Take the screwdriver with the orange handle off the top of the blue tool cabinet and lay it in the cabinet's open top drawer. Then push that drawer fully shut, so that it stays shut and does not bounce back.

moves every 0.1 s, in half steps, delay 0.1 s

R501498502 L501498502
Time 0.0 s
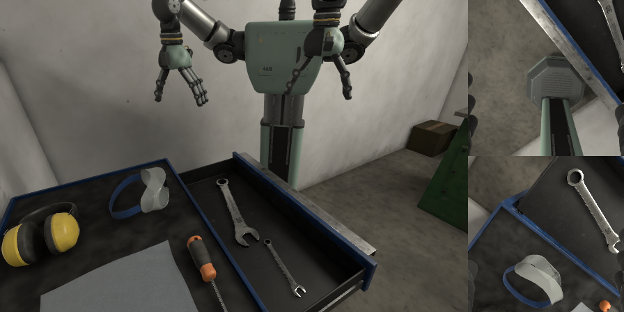C528 R457541428500600500597500475126t500425645i523574647m500574647r477574647e430460498 L554534409500600500403500525126t500576645i523426647m500426647r477426647e621449442

E491497
L503500503 E468490
R503498503 L503500503 E436481
E403471
E378463
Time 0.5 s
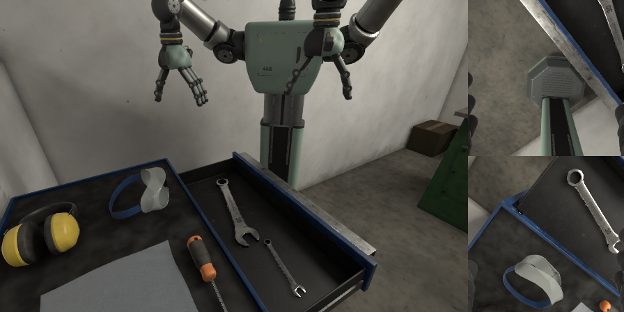C528 R457541428500600500597500475126t500425645i523574647m500574647r477574647e430459498 L554534409500600500403500525126t500576645i523426647m500426647r477426647e621449442

E362459
E362458
E374462
E399469
E435480
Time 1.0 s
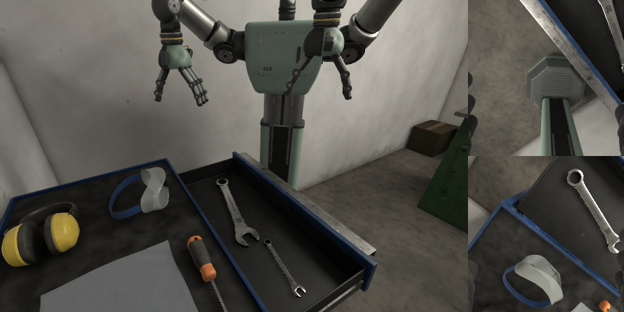C528 R457541428500600500597500475126t500425645i523574647m500574647r477574647e430459498 L554534409500600500403500525126t500576645i523426647m500426647r477426647e621449442

hold
hold
hold
hold
hold
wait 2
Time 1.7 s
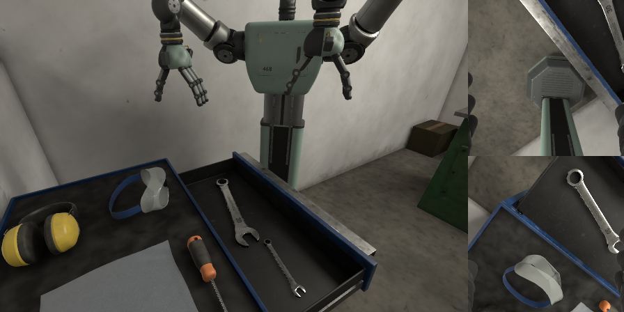C528 R457541428500600500597500475126t500425645i523574647m500574647r477574647e430459498 L554534409500600500403500525126t500576645i523426647m500426647r477426647e621449442

E510503
E534510
E567518
E601527
E625533
E638537
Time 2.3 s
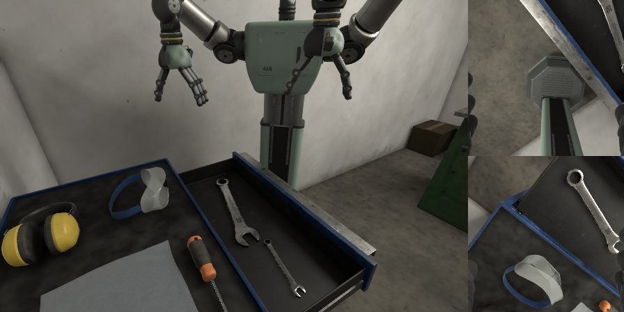C528 R457541428500600500597500475126t500425645i523574647m500574647r477574647e430459498 L554534409500600500403500525126t500576645i523426647m500426647r477426647e621449442

E638537
E626533
E600526
E565517
hold
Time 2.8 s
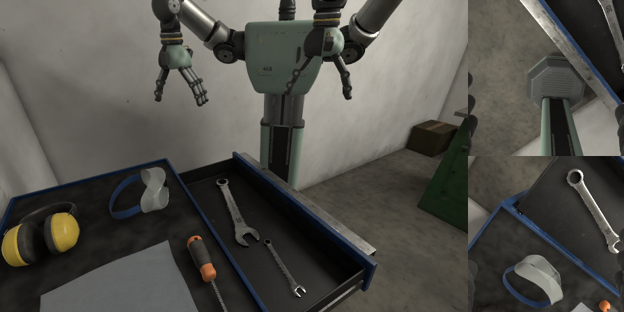C528 R457541428500600500597500475126t500425645i523574647m500574647r477574647e430459498 L554534409500600500403500525126t500576645i523426647m500426647r477426647e621449442

hold
hold
hold
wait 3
R501500502
R493500498497504499500
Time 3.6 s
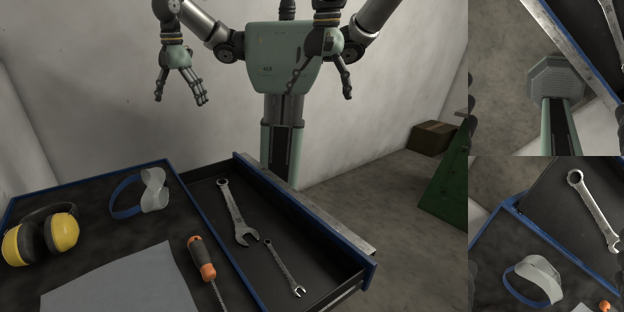C528 R457541428500600500597500475126t500425645i523574647m500574647r477574647e430460497 L554534409500600500403500525126t500576645i523426647m500426647r477426647e621449442

R482498496493508498500e490504514
R467498493488512496500e484502527
R455500489482516496500e480506537
R441500485476520498500e472512546
R430500483471524498500e470518556
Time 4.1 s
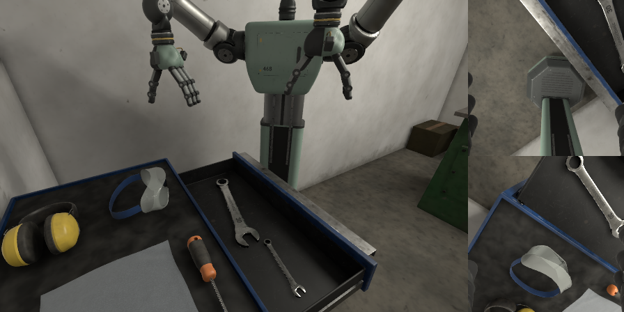C528 R449541425502599489594494465126t500425645i523574647m500574647r477574647e424461507 L554534409500600501403500525126t500576645i523426647m500426647r477426647e621449442

R422500480466530495500e465522566
R418504479461534493500e462532571
R420504479458534490500e461544574
R421506478456538484500e462556576
R432508476452542479500e465564573
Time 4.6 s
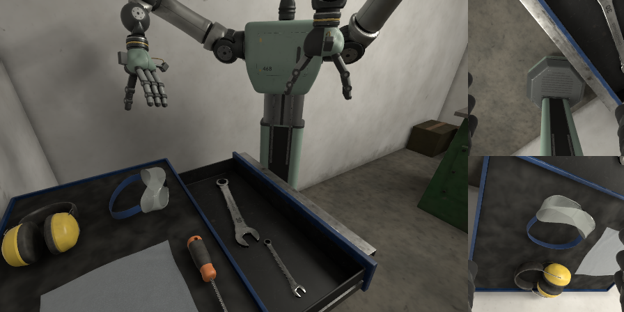C528 R426542418501590455579472445126t500425645i523574647m500574647r477574647e414472527 L554534410500600501403500525126t500576645i523426647m500426647r477426647e621449442

R442512475450544474500e466578570
R456512474448542470500e469590561
R470512471449544466500e473600548
R485510465448544457500e478606538
R503508463451540454500e484608519
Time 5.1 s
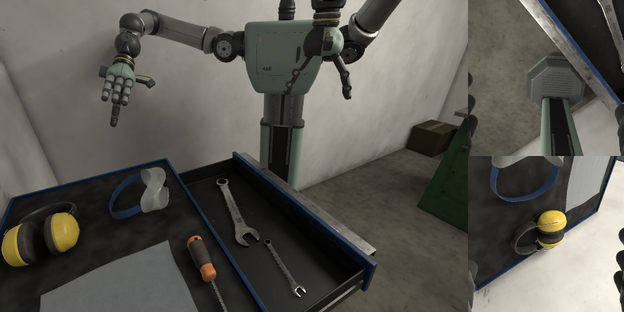C528 R412545409497560420538427444126t500425645i523574647m500574647r477574647e407497543 L554534410500600500403500525126t500576645i523426647m500426647r477426647e621449442

R520506461452538450500e488612507
R533504462455538446500e493616492
R546500462458534445500e498610477
R555498465464530443500e504604464
R563492468467526444500e509596456
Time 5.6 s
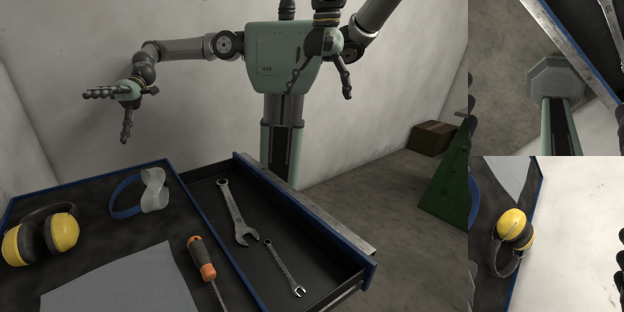C528 R419546398487526404479405477126t500425645i523574647m500574647r477574647e405525540 L554534410500600500403500525126t500576645i523426647m500426647r477426647e621449442

R567492473472524447500e512584451
R571494478477520451500e513568444
R568492483481516456500e514554446
R563492487485512461500e515546448
R559494491489508466500e515538454
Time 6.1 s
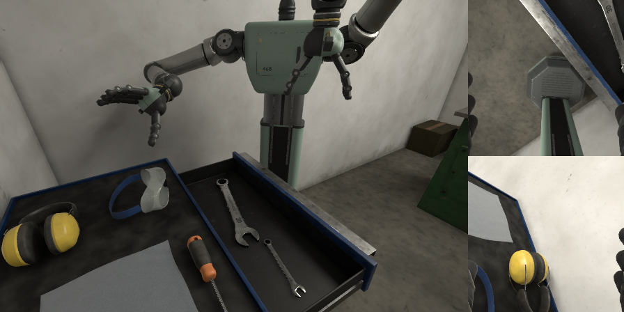C528 R436544391477513404435424505126t500425645i523574647m500574647r477574647e408542526 L554534409500600500403500525126t500576645i523426647m500426647r477426647e621449442

R549496495493506470500e513528461
R537496497495506481500e510518469
R527498498497504486500e507512474
R517498500
hold
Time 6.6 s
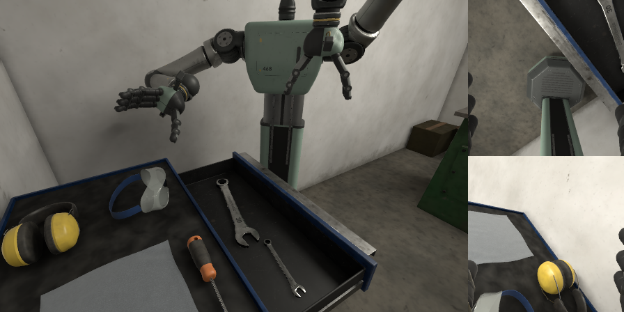C528 R446543389475513404421440512126t500425645i523574647m500574647r477574647e411546519 L554534410500600500403500525126t500576645i523426647m500426647r477426647e621449442

hold
hold
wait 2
R503496503
hold
R503496503
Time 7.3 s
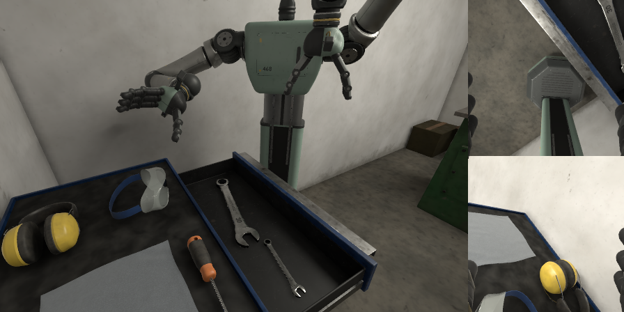C528 R446543390475513404421440512126t500425645i523574647m500574647r477574647e411546519 L554534409500600500403500525126t500576645i523426647m500426647r477426647e621449442

hold
hold
R515504484506498498500t500501500i500499500m500499500r500499500
R527512462514496497500t500504500i500496500m500496500r500496500
R539520443521494494500t500508500i500492500m500492500r500492500
R543526433527494492500t500510500i500490500m500490500r500490500
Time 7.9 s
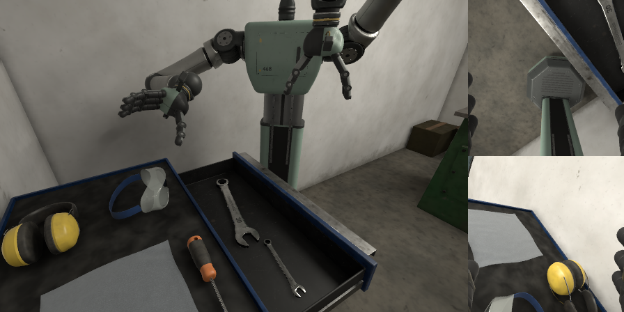C528 R451546382478523405419441505122t500429645i523569647m500569647r477569647e414550510 L554534410500600500403500525126t500576645i523426647m500426647r477426647e621449442

R549528426530494493500t500510500i500490500m500490500r500490500
R549530426532492495500t500508500i500490500m500490500r500490500e570524378
R553530423532492495500t500507499i500490499m500490499r500490499e576508378
R553530423531492493500t500506499i500489499m500489499r500489499e582494382
R551530426531492493500t500506500i500489500m500489500r500489500e583478390
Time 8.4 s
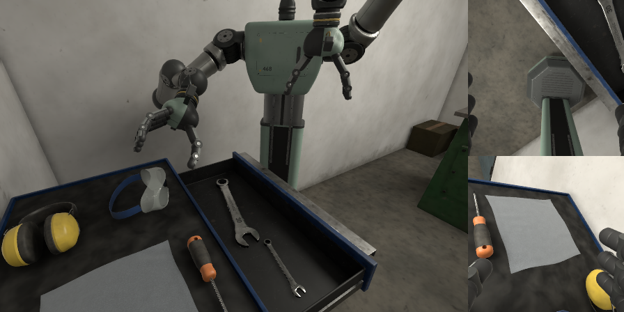C528 R464555360486549414416449484094t500441645i523553646m500553646r477553646e432555479 L554534409500600500403500525126t500576645i523426647m500426647r477426647e621449442

R553530423532492495500t500507499i500495500m500495500r500495500e583464397
R551532424530492495500t500508499i500495500m500495500r500495500e579454409
R547538425530494493500t500509500e576446418
R540542434530494493500t500503501i500495500m500495500r500495500
R532544443528494494500t500499500i500499500m500499500r500499500
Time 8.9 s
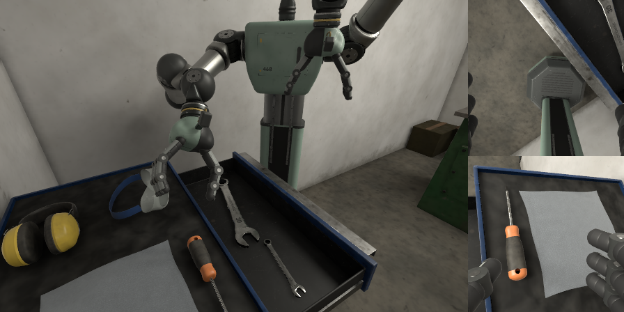C528 R477566340496573432414462465077t500450645i523545646m500545646r477545646e454542455 L554534409500600500403500525126t500576645i523426647m500426647r477426647e621449442

R523548457526494495500t500501500
R513548472524494495500i500500501m500500501r500500501
R505544483521496494500t500512500i500495500m500495500r500495500
R500540494518498496500t500503500i500501500m500501500r500501500e561446475
R499530503512498498500
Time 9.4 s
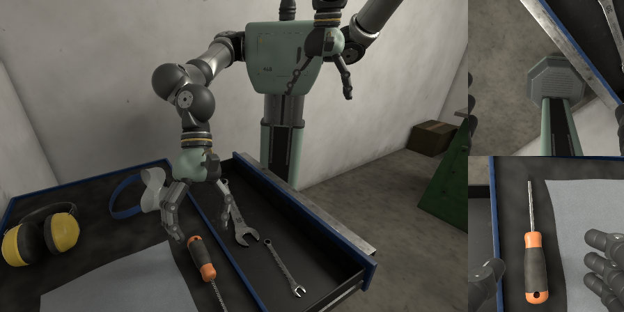C528 R482580331504587450415477453070t500455645i523543647m500543647r477543647e472526444 L554534409500600500403500525126t500576645i523426647m500426647r477426647e621449442

Rt500498500i500503500m500503500r500503500
R498500507
hold
R498498507500500500500
hold
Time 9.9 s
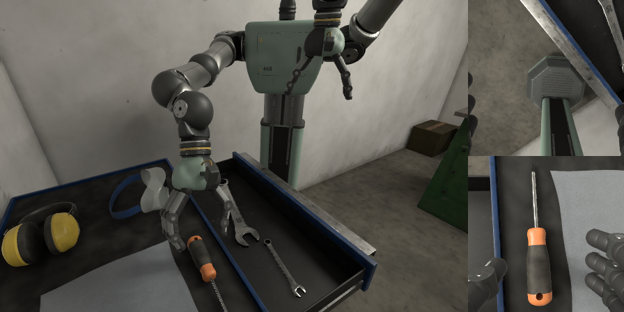C528 R481581332504587451415478452073t500454645i523545647m500545647r477545647e474524444 L554534409500600500403500525126t500576645i523426647m500426647r477426647e621449442

hold
R497526510t500503500i500497500m500497500r500497500
R495552515500502500500t500506500i500493500m500493500r500493500
R495560515t500510500i500490500m500490500r500490500
R496552512t500511500i500489500m500489500r500489500
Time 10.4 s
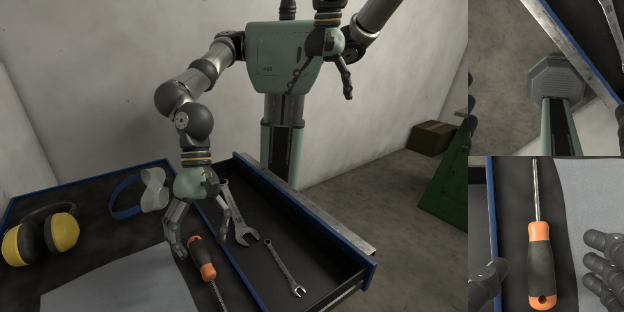C528 R481591333504587452415478453060t500460645i523538647m500538647r477538647e473530445 L554534409500600501403500525126t500576645i523426647m500426647r477426647e621449442

R497540510t500512500i500488500m500488500r500488500
R500526506t500512500i500488500m500488500r500488500
R502508506t500512500i500488500m500488500r500488500
R500502506500502500500t500512500i500488500m500488500r500488500
R498502505i500497500m500497500r500497500
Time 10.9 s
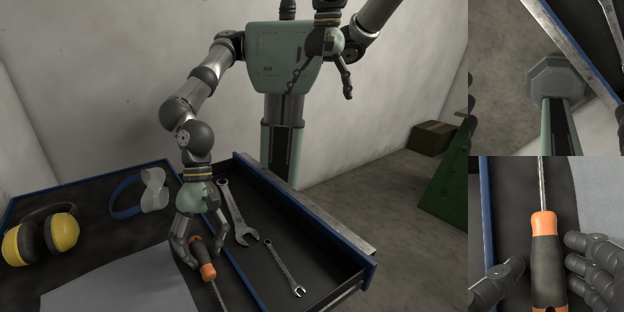C528 R481596333504587452414478453030t500474645i523522647m500522647r477522647e473533446 L554534410500600500403500525126t500576645i523426647m500426647r477426647e621449442

Rt500506498i500498499m500497499r500498499
Rt500515494i500495497m500492497r500493497
Rt500524489i500489496m500486495r500487495
Rt500523489i500489496m500485494r500486495
Rt500522491i500491498m500483495r500485496
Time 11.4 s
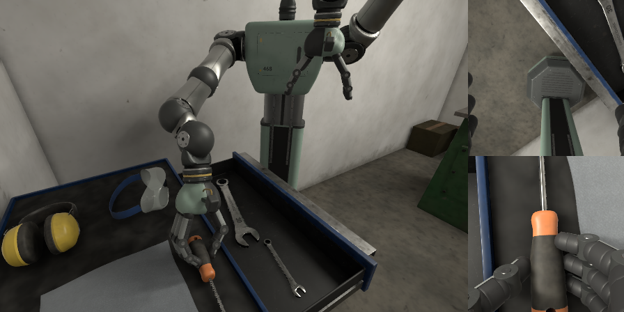C528 R480596333504587452414478454025t500479644i523517645m500522646r477521646e473534446 L554534409500600501403500525126t500576645i523426647m500426647r477426647e621449442

R499496509t500520492i500492498m500484495r500486496
R500496511
R499498509
hold
hold
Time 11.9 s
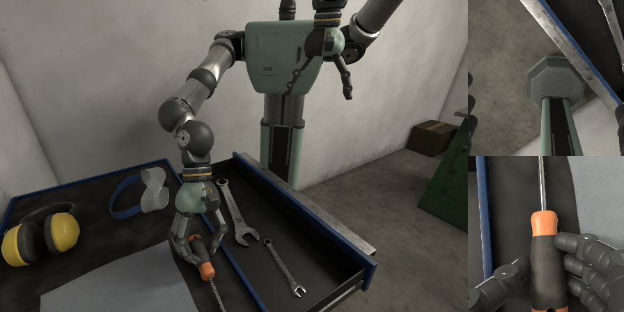C528 R480596334504587451414478454025t500479644i523516645m500522647r477521646e472535446 L554534409500600500403500525126t500576645i523426647m500426647r477426647e621449442

R502480506
R502460506
R512436510
R527424520500498500500
R550440537500496500500t500522491i500492497m500483494r500485495
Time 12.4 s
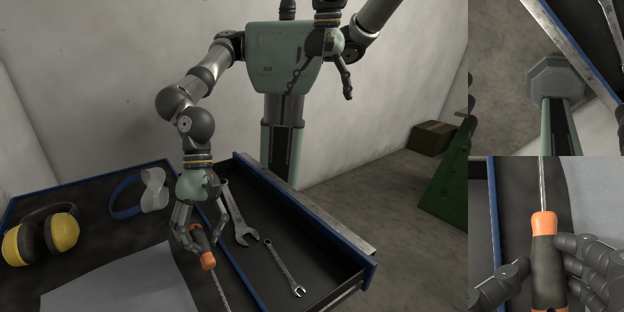C528 R483585335504587451414478453025t500479644i523516645m500522647r477521646e470533446 L554534409500600501403500525126t500576645i523426647m500426647r477426647e621449442

R572466550500492500500t500523490i500491497m500482494r500484495
R582494555500492500500
R581510553500492500500e514540510
R571540546502492499500
R549566535
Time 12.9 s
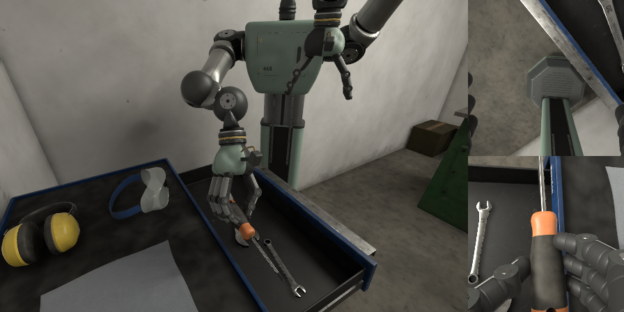C528 R503585348506587452418477448025t500479644i523516645m500522647r477521646e471545450 L554534409500600501403500525126t500576645i523426647m500426647r477426647e621449442

R527588520
R507594508
R498596505
R495588504
R497568503
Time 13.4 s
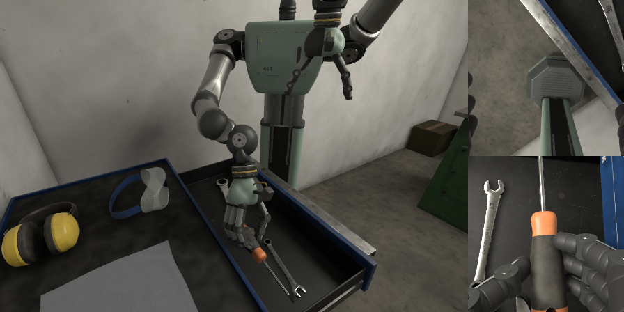C528 R506612350507588453418478447025t500479644i523516645m500522647r477520646e471557455 L554534409500600501403500525126t500576645i523426647m500426647r477426647e621449442

R499546503
R499522503
hold
hold
hold
hold
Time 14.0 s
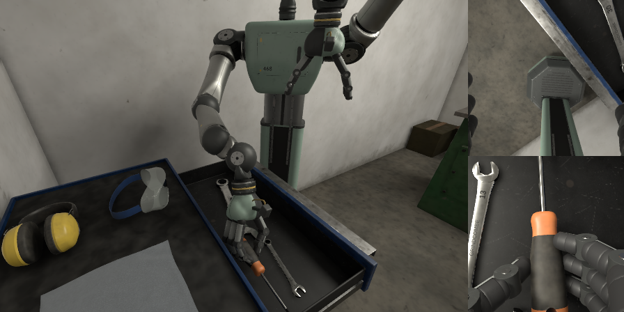C528 R506617350507588452418478447025t500479644i523516645m500522647r477520646e472559457 L554534409500600501403500525126t500576645i523426647m500426647r477426647e621449442

hold
R501498502
R500498500
hold
R501496502
hold
Rt500523491i500490496
R501504502
R499516503
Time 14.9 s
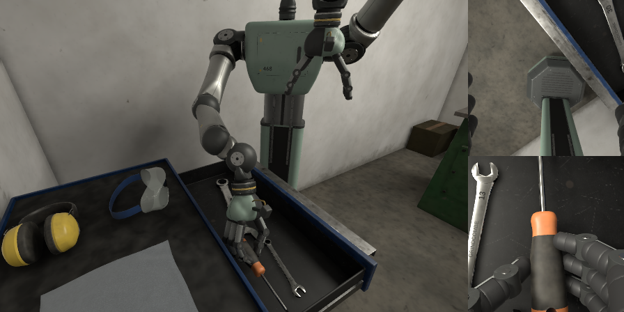C528 R506617349507588452418478447025t500478644i523515645m500522647r477520646e472558456 L554534409500600500403500525126t500576645i523426647m500426647r477426647e621449442

R500526504
R500530504
R500526504
R499518503497500499500
R499510503
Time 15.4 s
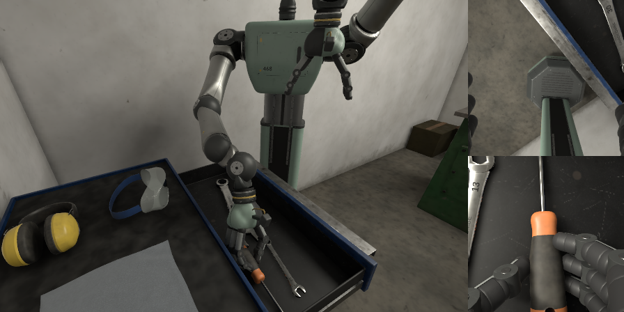C528 R506624349507587452418478447025t500478644i523515645m500521646r477520646e473560458 L554534409500600501403500525126t500576645i523426647m500426647r477426647e621449442

hold
hold
hold
R501498502500500500500
hold
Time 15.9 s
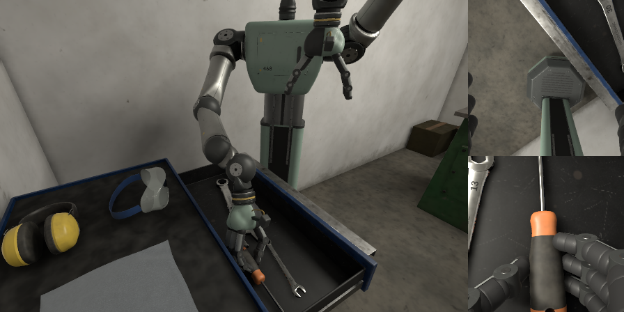C528 R506624349508587451418477447025t500478644i523515644m500521646r477520646e472561458 L554534409500600500403500525126t500576645i523426647m500426647r477426647e621449442

hold
hold
R499498503500500500500
hold
hold
hold
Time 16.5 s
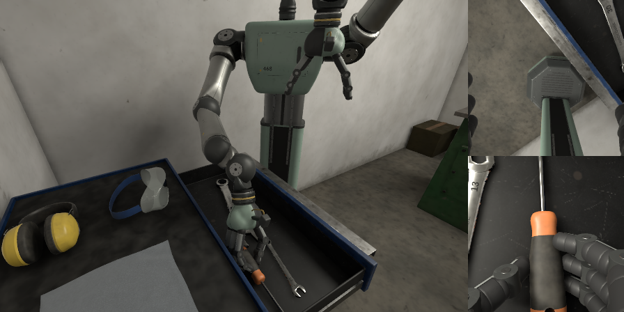C528 R506624349508587451418477447025t500478644i523515644m500521646r477520646e472561458 L554534409500600500403500525126t500576645i523426647m500426647r477426647e621449442

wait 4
Rt500519493i500493498m500486496r500488496 L502522506498494507500t500498500i500502500m500502500r500502500
Rt500507498i500497499m500495499r500495499 L507548508499488513500t500495500i500505500m500505500r500505500
Rt500499500i500501500m500501500r500501500 L513572512498482518500t500492500i500508500m500508500r500508500
L514588516496478523500t500490500i500509500m500509500r500509500
Ri500502500 L515594518495476527500t500490500i500510500m500510500r500510500e577572478
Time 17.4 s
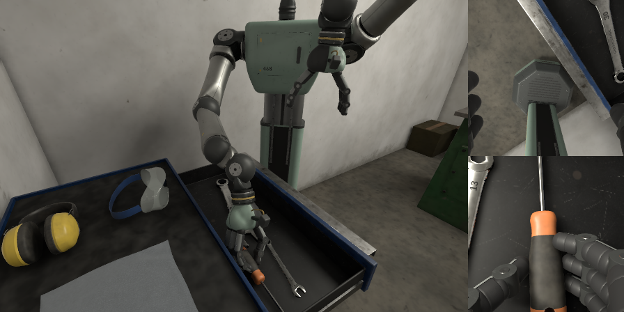C528 R506624349508587451418477447029t500476645i523516645m500523647r477522647e472561458 L556552412485599497402485511113t500566645i523436647m500436647r477436647e634460436

Rt500499500m500501500r500501500 L515598518495476527500t500491500i500511500m500511500r500511500e575574483
Rt500498500i500503500m500502500r500502500 L513598519495476527500t500493500i500511500m500511500r500511500e567578486
R499494503t500493500i500509501m500506500r500507500 L513602519497474527500t500494500i500511500m500511500r500511500e563586487
R499480503503500501500t500490500i500511502m500507500r500508500 L510602515497476527500t500494500i500511500m500511500r500511500e562602488
R500462504t500493500i500510502 L509600514495476525500t500493500i500511500m500511500r500511500e559616493
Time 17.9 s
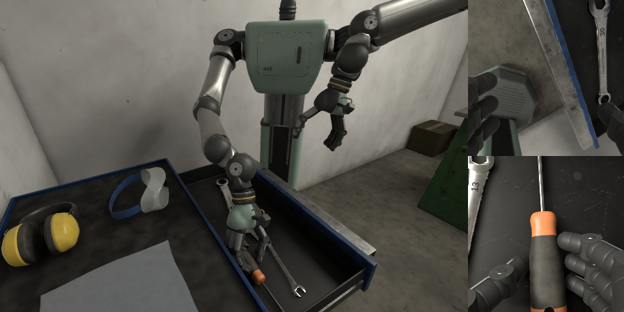C528 R506621349507587452418477447042t500469645i523525646m500529647r477529647e472560458 L559579416462592488409461489086t500556646i523452647m500452647r477452647e653483433

R501446504t500497500i500507501 L507600512495476525500t500492499i500511500m500511500r500511500e561626503
R500436506 L504600511495476527500t500491499i500511500m500512500r500512500e555618516
R502430506 L501598508495476527500t500490500i500512500m500512500r500512500e542598521
R504432505 L498598505495476527500t500490500i500505500m500505500r500505500
R506432504 L494594502495478525500t500490500i500505500m500505500r500505500
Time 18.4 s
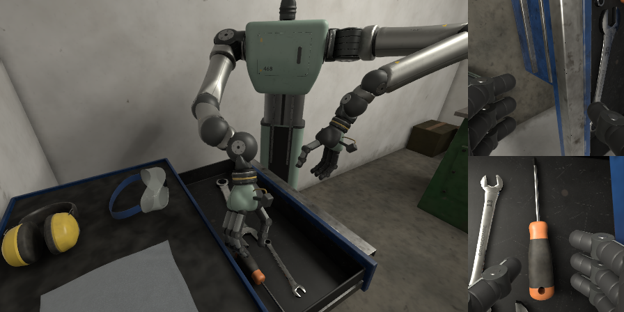C528 R507606350507587451418477447045t500468645i523530647m500531647r477531647e472557456 L559604418446581476424441473062t500546645i523466647m500467647r477467647e666512436

R507434506 L494588500494478524500t500490500i500503500
R507430506 L493570498495482521500t500490500
R507432508 L494548500495488515500t500497499i500503499m500503499r500503499e499554509
R508432510 L496524500496494508500t500489497i500507498m500507498r500507498e501534508
R505432509 Lt500498500i500501500m500501500r500501500
